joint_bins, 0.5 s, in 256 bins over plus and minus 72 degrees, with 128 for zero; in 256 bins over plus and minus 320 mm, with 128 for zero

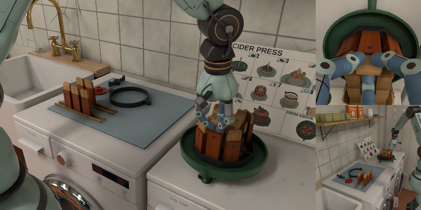R joints 39 23 106 9 41 -107, 397 -310 172, 12 -4 -99, 47 88 2, 10, tips 0 -13 147, 10 6 145, -13 7 147. Torso joints 313. Base. Camera -161 -502 523, 74 49 -46, 55 -83 1

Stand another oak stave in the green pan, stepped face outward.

128 130 129 128 125 128 0 128 128 128 128 128 128 128 128 128 128 128 128 128
